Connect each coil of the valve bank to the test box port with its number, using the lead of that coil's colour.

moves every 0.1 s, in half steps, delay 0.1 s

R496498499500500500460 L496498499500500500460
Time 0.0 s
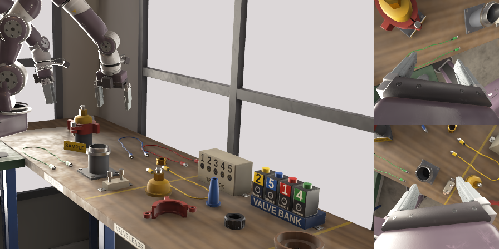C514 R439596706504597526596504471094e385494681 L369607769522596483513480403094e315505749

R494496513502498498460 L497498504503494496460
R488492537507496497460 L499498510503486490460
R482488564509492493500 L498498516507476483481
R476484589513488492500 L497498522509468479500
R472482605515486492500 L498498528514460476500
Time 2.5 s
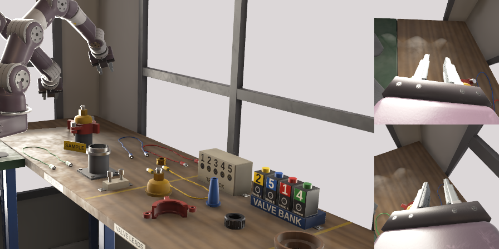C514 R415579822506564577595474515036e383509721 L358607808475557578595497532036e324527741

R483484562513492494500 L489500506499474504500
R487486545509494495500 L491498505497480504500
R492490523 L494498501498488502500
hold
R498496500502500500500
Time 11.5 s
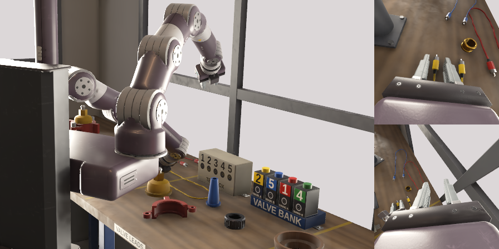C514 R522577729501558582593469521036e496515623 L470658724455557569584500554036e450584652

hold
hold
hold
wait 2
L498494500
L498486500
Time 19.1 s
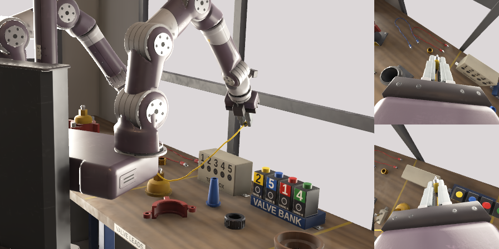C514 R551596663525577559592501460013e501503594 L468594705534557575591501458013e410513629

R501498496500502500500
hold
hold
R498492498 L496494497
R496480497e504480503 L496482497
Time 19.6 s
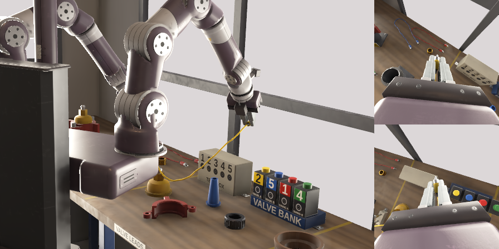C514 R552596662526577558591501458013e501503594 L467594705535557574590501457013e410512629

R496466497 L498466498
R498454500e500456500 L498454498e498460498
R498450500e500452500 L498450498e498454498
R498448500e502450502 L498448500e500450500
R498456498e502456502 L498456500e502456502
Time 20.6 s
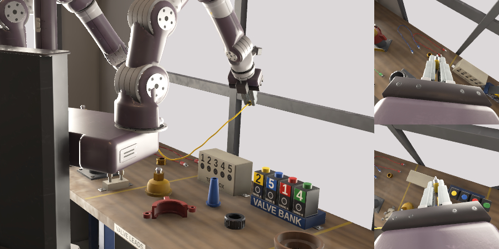C514 R552579661526577558591501458013e501485594 L467577705535557574590501457013e410496629

hold
hold
R498498500 B499504495
B497512484
B495523469
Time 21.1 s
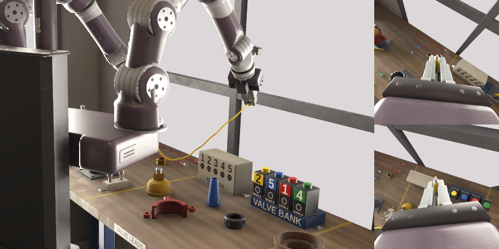C514 R552579661527577558591501458013e500485594 L468577704535557574590501457013e409496629

B494533455
B492541444
B491548435
L496498501 B491552429
B491554427
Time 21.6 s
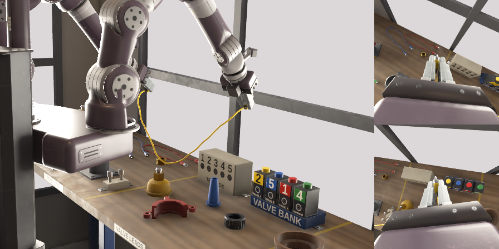C514 R547579643536577553582501443013e484485586 L471577701547557567581501442013e401496636

B491553428
B491550432
B492545438
B493538448
B494528461
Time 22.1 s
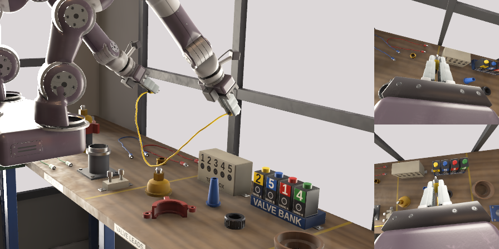C514 R534579619549577542564501423013e459486580 L475577694563557552564501423013e391496650

B496518475
hold
B504501499
B508499501
B508500500
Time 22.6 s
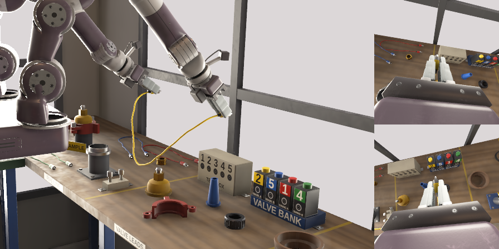C514 R529579612552577537558500418013e451486579 L477577692567557547557500418013e389496655

hold
hold
hold
hold
hold
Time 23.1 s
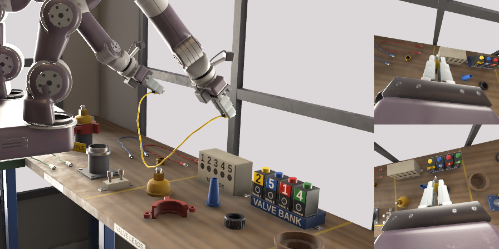C514 R531579614552577537558501418013e453485580 L479577693567557547557500418013e391496656

hold
hold
hold
hold
hold
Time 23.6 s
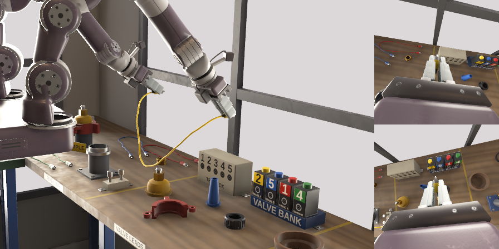C514 R531580613552577537558501418013e453486581 L479577693567557547557501418013e391496656

hold
hold
hold
hold
hold
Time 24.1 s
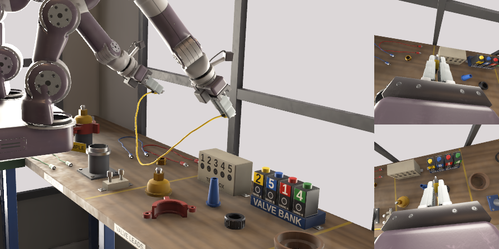C514 R531579613552577537558501418013e453486581 L479577693567557547557501418013e391496656

hold
hold
hold
hold
hold
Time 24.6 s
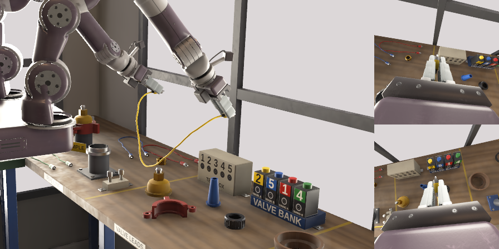C514 R531579613552577537558501418013e453486580 L479577693567557547557501418013e391496656

hold
hold
hold
hold
hold
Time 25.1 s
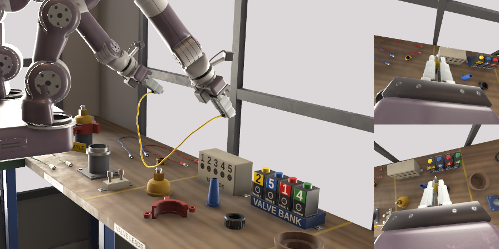C514 R531579613552577537558501418013e453486580 L479577693567557547557501418013e391496656

hold
hold
hold
hold
hold
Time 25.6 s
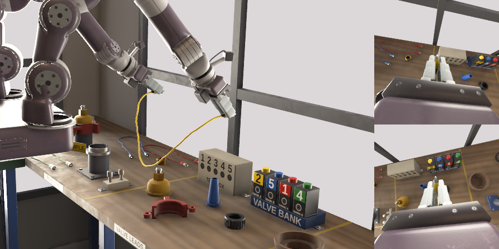C514 R531579613552577537558501418013e453486580 L479577693567557547557501418013e391496656

hold
R495520507e500498500 L506518489e522506499
R492546513e511510506 L516542476e543520498
R491572519 L530566464
R490590525 L537582453
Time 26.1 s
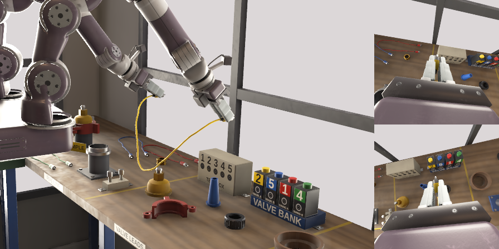C514 R530584615552577537558500418013e455488582 L480582691567557547557501418013e395498656

R492598529 L540592449498500500500
R493602533 L542596450
R505604537498498500500 L544602460
R518600539 L550602477
R536592542500500500500 L556598504
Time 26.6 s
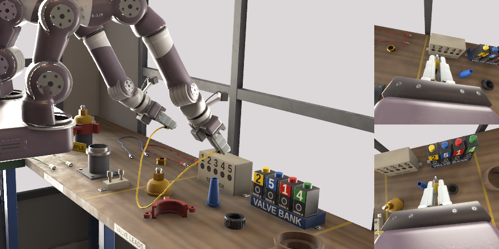C514 R530611623552577537558500419013e463509588 L492607679566558548558501419013e414516651

R548584544 L559594525
R550576542 L555588535498500498500
R547566537500500498500 L547578537
R536554528 L538564532
R529544523 L531552525500500500500
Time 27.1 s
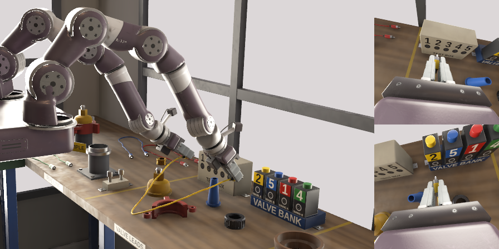C514 R543634633551578537558500419013e475532596 L507632684566558547558500419013e428542654

R522532517 L522538517
R514522512 L514526514
R507510507 L507510509
L499502504
hold
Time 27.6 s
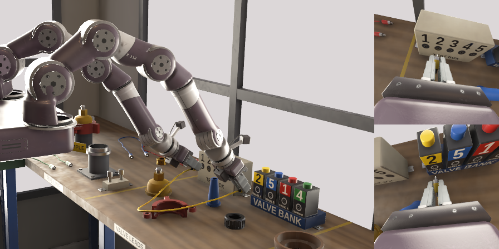C514 R548643637551578537558500419013e479543599 L514642688566558547558500419013e432554656

hold
hold
hold
R501500504 L505506505
R507502507 L513512508
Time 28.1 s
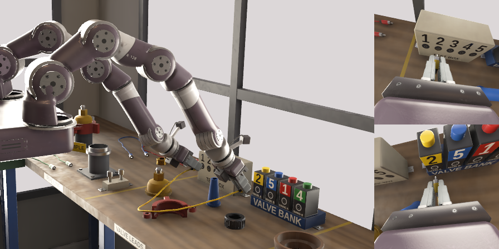C514 R548643637551577537558500419013e479543599 L514642688566558547558500419013e432554657

R513504510 L517510511
R514506512 L518502515
R511504510 L514498514
R507502507 L509496509
R503498505 L505496507
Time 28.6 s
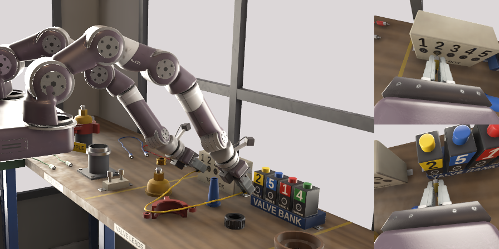C514 R552645640551578537558500419013e482545601 L519644691566558547558500419013e434559658

R500498502 L503498507
R500498502 L503498507
L505496507
L507496507
L509494509
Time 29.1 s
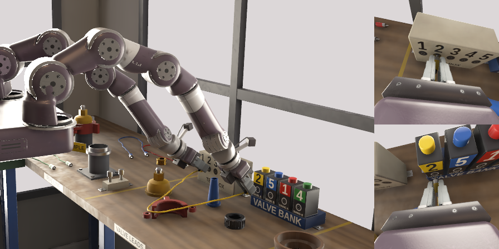C514 R553645640551577537558500419013e483546601 L520644692566559547558500419013e435560659

L511494510
L512494512
L512494512
L512492512
hold
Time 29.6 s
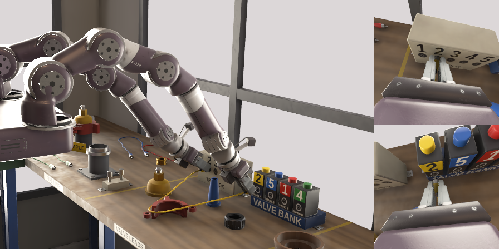C514 R553645640551577537558500419013e483547601 L521645693565559547558500419013e435560660

hold
hold
hold
hold
R499498504
R501498504
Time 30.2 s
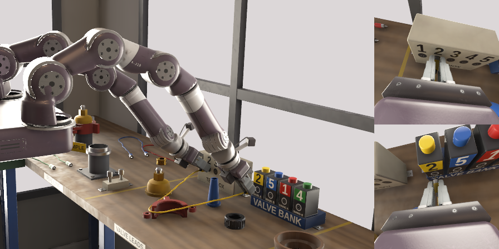C514 R553645640551577537558500419013e483547601 L521645693565560547558500419013e436561660

hold
hold
hold
R503500505498500502500
R507502509
R509500509
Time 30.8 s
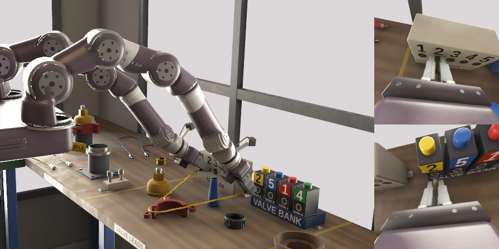C514 R553645640551578537558500419013e484546602 L521645693565560547558500419013e436561660

R509498509
R507498507
R509496509
R511496510
R512496512
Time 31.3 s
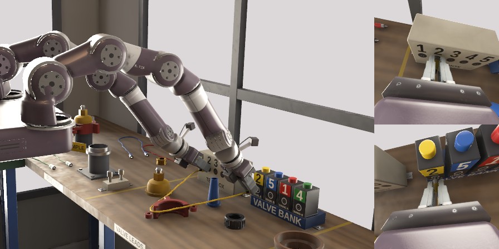C514 R555646642550579536558500419013e485547603 L521645693565560547558500419013e436561660

R512496512
R516496515
R518496515
R518496517
R514496512
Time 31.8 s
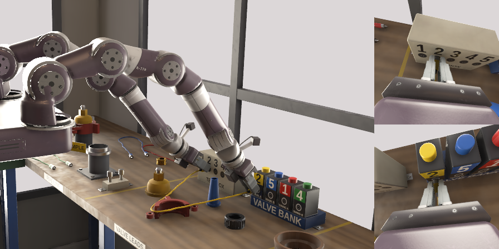C514 R556645643550579535558500419013e487547604 L521645693565560547558500418013e436561660

hold
hold
R505494507 L503492505
R498496502 L496494499
R496496499 L494494497
